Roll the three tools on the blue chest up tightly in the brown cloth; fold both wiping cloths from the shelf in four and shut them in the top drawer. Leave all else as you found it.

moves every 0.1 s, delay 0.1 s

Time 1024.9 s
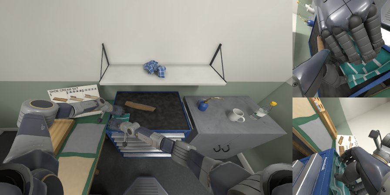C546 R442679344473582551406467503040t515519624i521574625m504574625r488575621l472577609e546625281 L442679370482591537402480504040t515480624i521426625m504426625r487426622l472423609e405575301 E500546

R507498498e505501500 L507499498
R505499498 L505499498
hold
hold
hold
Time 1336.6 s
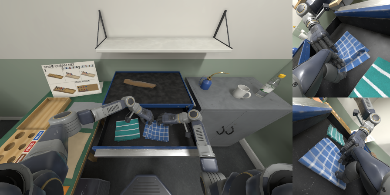C546 R530662338471594520405469509027t515526624i521567625m504568625r487568621l472570609e570634253 L503663342505600506402504521014t515468625i521439625m504439625r487438622l472436610e417595301 E500546

L500500499
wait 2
R500500499 L499500499
L498500499
L497500500
R499500499 L496500500
L496499500
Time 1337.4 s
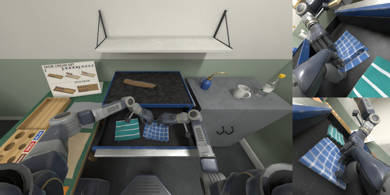C546 R530662338471594520405469509027t515526624i521567625m504568625r487568621l472570609e570634253 L502663342505600506402504521014t515468625i521439625m504439625r487438622l472436610e417595301 E500546

L496499499
L495499500
Rt500501501 L495500500
L496500500
L496500499e498497501
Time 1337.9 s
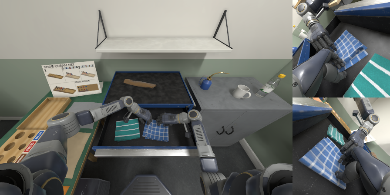C546 R529662338471594520405469509026t515526624i521567625m504568625r487568621l472570609e570634254 L500663343505600506402504521014t515468625i521438625m504439625r487438622l472436610e415595300 E500546

Re505499502 L497499499
L498499499i500500501
Rt500499500
L499500499
Li500501500
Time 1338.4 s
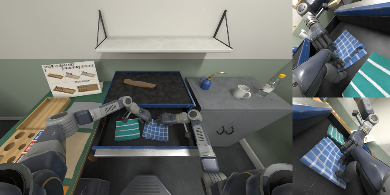C546 R529662338471594520405469509025t515527625i521567625m504568625r487568621l472570609e571634253 L498663343505600506402504521014t515468625i521438626m504439625r487438622l472436610e415594300 E500546

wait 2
Rt500498499
R500499499 L500498499
R500496499 L500495499
R500492499t500499500 L499490499
R500484499 L497481499
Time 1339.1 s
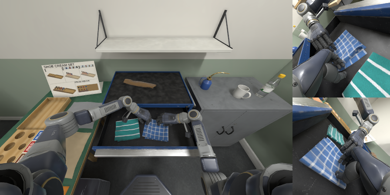C546 R529661338471594520405469509027t515525624i521567625m504568625r487568621l472570609e571634254 L498662343505600506402504521014t515468625i521439626m504439625r487438622l472436610e414593300 E500546

R500477498t500501501 L495473499500499500500
R502473498501501501500 L491469497501497500500e484484497
R505471497501503502500 L486467494502494499500e477483492
R510470495502504503500 L481467490502493498500e474485487
R514471492502504503500 L478470488502494498500e473487483
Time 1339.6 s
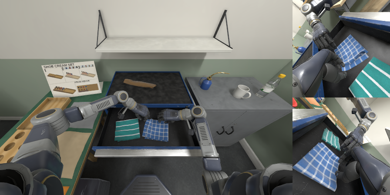C546 R531647337470593523406467511026t515526625i521567625m504568625r487568621l472570609e573633254 L493646341505599509401504515014t515468625i521439626m504439625r487438622l472436610e403585296 E500546

R516473491502504503500 L476472487502494499500
R518476491502505503500 L475474486501494499500
R518478490503506503500 L474475486501494499500
R516480488504507504500 L473476486502494499500e476488473
R514483488504508505500 L472476486502493499500e478489471
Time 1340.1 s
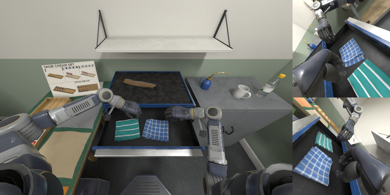C546 R540633333468589531410461519026t515526625i521567625m504568625r487568621l472570609e570635249 L479631334507599513400506503014t515468625i521439626m504439625r487438622l472436610e388579282 E500546

R512486488504509506500 L472477486501493498500e480491469
R511487487504509506500 L472477487502493498500e481492466
R511488487505509505500 L472477488502492498500e483491465
R511489487505509505500 L471479488501492498500
R510489486504509506500 L470479487501492498500
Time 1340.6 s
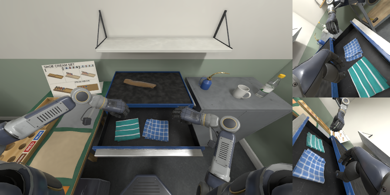C546 R547625327465582545419449530026t515526625i521567625m504568625r487568621l472570609e559637241 L463618328508598518401510489014t515468625i521439626m504439625r487438622l472436610e378574262 E500546

R509490485504509506500 L470480487502492498500
R509492484505509506500 L470481487502492498500e494497461
R509494484505509506500 L469482487501492498500e496497461
R508495484504509505500 L469483488501493498500e498499462
R507497484504508505500 L472486489502494499500
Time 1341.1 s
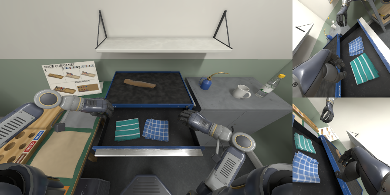C546 R552620319465573558432437538026t515526625i521567625m504568625r487568621l472570609e542636236 L446608321509597523405515474014t515468625i521439626m504439625r487438622l472436610e375574240 E500546

R505498486504507504500 L476488491501494499500
R504499491502505503500 L483492493500496499500
R503500494501503502500 L490495495500498500500
L496497498
hold
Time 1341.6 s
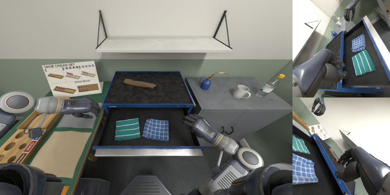C546 R554619314467568565440432542026t515526625i521567625m504568625r487568621l472570609e533634234 L435603318509596525407517467014t515468625i521439626m504439625r487438622l472436610e376575231 E500546

hold
hold
hold
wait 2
R502500498 L502500499
hold
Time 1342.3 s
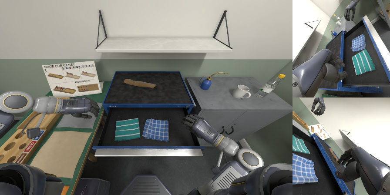C546 R554619314467569565440432542026t515526625i521567625m504568625r487568621l472570609e533634234 L435603318509596525407517467014t515468625i521439626m504439625r487438622l472436610e376575231 E500546

hold
L501499498
hold
R501500498501501501500
R501500495501502502500
R500500490502504503500
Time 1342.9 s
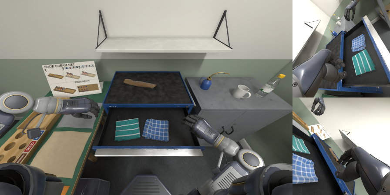C546 R555619313467568566441431542026t515526625i521567625m504568625r487568621l472570609e531633234 L435603318509596525407517467014t515468625i521439626m504439625r487438622l472436610e376575231 E500546

R500501484504507504500
R500503479505510505500
R499505475505511507500
R499506475506512508500
R499507475506512508500e465474496
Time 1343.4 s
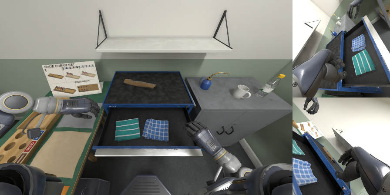C546 R554621304473559576456422544026t515526625i521567625m504568625r487568621l472570609e510622234 L436603318509596525407517467014t515468625i521439626m504439625r487438622l472436610e376575231 E500546

R499509475506512508500e472475490
R499510476506512507500e476476490
R498511476506512507500e479476491
R497511477506512508500e482477490
R497513477506511507500e487480485
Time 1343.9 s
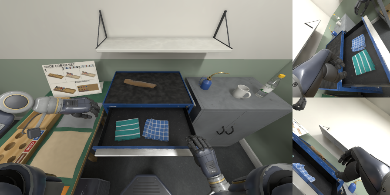C546 R553625291486545588479412542026t515526625i521567625m504568625r487568621l472570609e497608229 L436603318509596525407517467014t515468625i521439626m504439625r487438622l472436610e376575231 E500546

R495516475504508505500e493482478
R493519475503506504500e496486481
R492521477503506504500e497491488
R492523480503506504500e499494491
R492525482503506504500
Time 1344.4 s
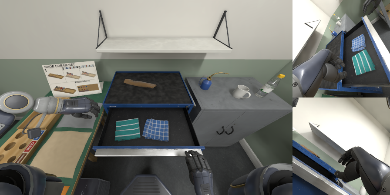C546 R550635278496537593493407537026t515526625i521567625m504568625r487568621l472570609e494602221 L436603318509596525407517467014t515468625i521439626m504439625r487438622l472436610e376574231 E500546

R494527488502505503500
R497529495501503502500
R499529501501501502500e510513497
R501526505e511512494
R501519506e508509497
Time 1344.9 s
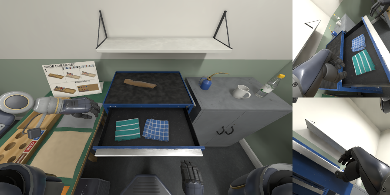C546 R547650275500533594500406533026t515526625i521567625m504568625r487568621l472570609e499607220 L436603318509596525407517467014t515468625i521439626m504439625r487438622l472436610e376575231 E500546

R501512505
R501506502
R501502500
hold
hold
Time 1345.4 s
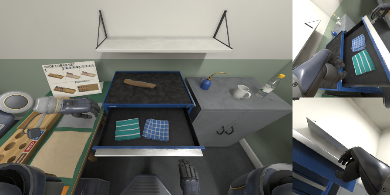C546 R547655277500534594500406534026t515526625i521567625m504568625r487568621l472570609e500609220 L436603318509596525407517467014t515468625i521439626m504439625r487438622l472436610e376575231 E500546

R501500500
R501500502
R501500504
R501500506
R501500508
R501500510
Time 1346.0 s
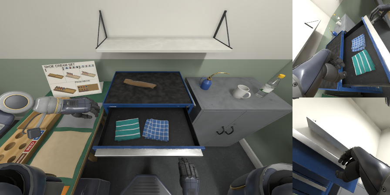C546 R547655280500534594500406534026t515526625i521567625m504568625r487568621l472570609e500609221 L436603318509596525407517467014t515468625i521439626m504439625r487438622l472436610e376575231 E500546

R501500511
R501500515
R501500517i500502501
R501500519
R501500520i500503501
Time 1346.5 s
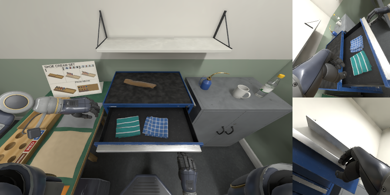C546 R547655288500534594500406534025t515526625i521565625m504567625r487568621l472570609e500610224 L436603318509596525407517467014t515468625i521439626m504439625r487438622l472436610e376575232 E500546

R501500521
R501500521i500504501
R501500522
R501500523
R501500524i500505501
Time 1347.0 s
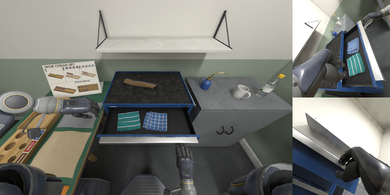C546 R547655299500534594500406534025t515526625i521566625m504567625r487568621l472570609e500611227 L436603318509596525407517467014t515468625i521439626m504439625r487438622l472436610e376575232 E500546

R501500524
R501500524
R501500525i500506501
R501500525
R501500525
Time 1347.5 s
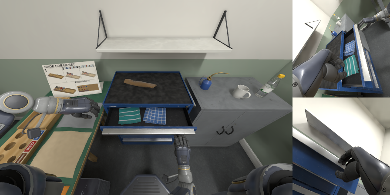C546 R547655313500534594500406534026t515526625i521566625m504568625r487568621l472570609e501614230 L436603318509596525407517467014t515468625i521439626m504439625r487438622l472436610e376575231 E500546

R501500525
R502500525i500506502
R502499524
R501499523
R501500523i501506501
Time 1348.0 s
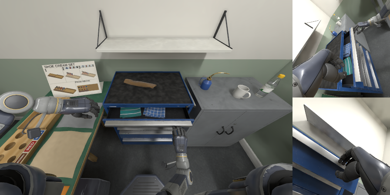C546 R548655327500534594500406534026t515526625i521567626m504568625r487568621l472570609e504617234 L436603318509596525407517467014t515468625i521439626m504439625r487438622l472436610e376575231 E500546

R501500523
R501500522
R500499520i500505500
R500499519
R501500518
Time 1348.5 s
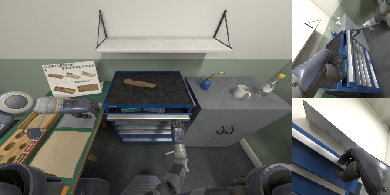C546 R548655339500534594500406534027t515526625i521568625m504568625r487568621l472570609e507620238 L436603318509596525407517467014t515468625i521439626m504439625r487438622l472436610e376575231 E500546

R501500518
R501499516i500504501
R501499514e507505501
R501500512e509506498
R501500511i500504501e508506499
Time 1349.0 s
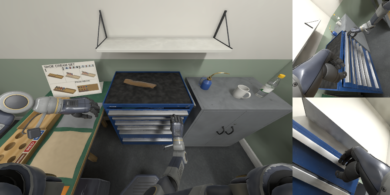C546 R548655347500534594500406534027t515526625i521568625m504568625r487568621l472570609e511623240 L436603318509596525407517467014t515468625i521439626m504439625r487438622l472436610e376575231 E500546

R501500509e505504501
R501500507e503502502
R501499504i500498500
R501499501i500496499
hold
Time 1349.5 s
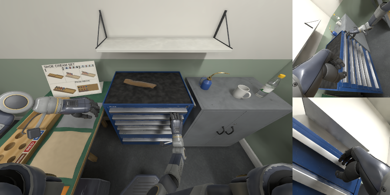C546 R548655351500534594500406534027t515526625i521569626m504568625r487568621l472570609e513625241 L436603318509596525407517467014t515468625i521439626m504439625r487438622l472436610e376575231 E500546

hold
hold
R501500497t500496500i500503500m500504500r500504500l500504500 Lt500503500i500497500m500497500r500497500l500497500
R501500494t500488500i500512500m500512500r500512500l500512500 L501499498t500511500i500488500m500489500r500491499l501491500
R501499488t500484500i500516500m500516500r501513501l501513500 L501498497t500519500i500480500m500483500r501485500l499485501
R501498482r500513500 L501498496t500519500i500480500m500485500r500480500l499481500
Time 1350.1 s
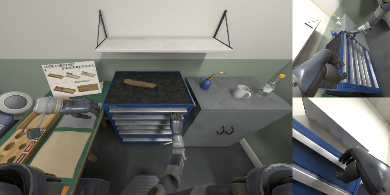C546 R548655348500534594500406534047t515517625i521578625m504578625r487578622l472580610e512624240 L436603317509596525407517467034t515478625i521428626m504429626r487430622l472428610e376575230 E500546

R500498479l501505500 L501498495t500513499m500487499r500485500l500486499
R501498477l500504500 L501498494l501492499
R502497476r500501500 L502498494m500495500e500497494
R502496476 L502497494
R502495476 L501497494
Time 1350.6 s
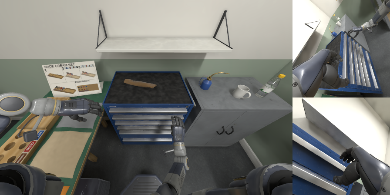C546 R548653336500534594500406534060t515510625i521584625m504584625r487585622l473587609e507620234 L436602315509596525407517467060t515490624i521416626m504416625r487415622l472413609e377574228 E500546

R503494477 L501498493
R504492478 L501498493
R504491478500500500500 L501497494
R505491478 L501497494
R505490479 L501498494
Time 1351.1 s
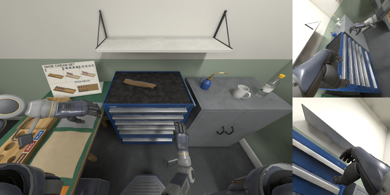C546 R550649323500534594500406534060t515510625i521584625m504584625r487585622l473587609e503615229 L436601312509596525407517467060t515490624i521416626m504415625r487415622l472413610e377574225 E500546

R505490482 L501498495
R505491484 L501499496
R504494489 L501499497
R502496494
R502498497
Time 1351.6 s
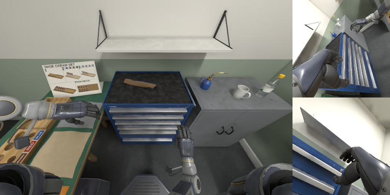C546 R551645316500534594500406534060t515510625i521584625m504584625r487585622l473587609e501612226 L436600311509596525407517467060t515490624i521416626m504415625r487415622l472413610e378574224 E500546

hold
R501500499
hold
hold
hold
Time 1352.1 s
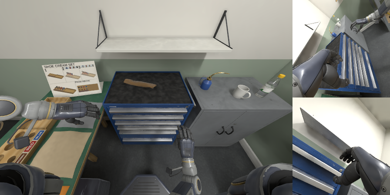C546 R551645316500534594500406534060t515510625i521584625m504584625r487585622l473587609e501612226 L436600311509596525407517467060t515490624i521416626m504415625r487415622l472413610e378574224 E500546

hold
hold
hold
hold
hold
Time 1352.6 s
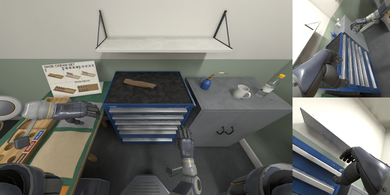C546 R551645316500534594500406534060t515510625i521584625m504584625r487585622l473587609e501612226 L436600311509596525407517467060t515490624i521416626m504415625r487415622l472413610e378574224 E500546

done
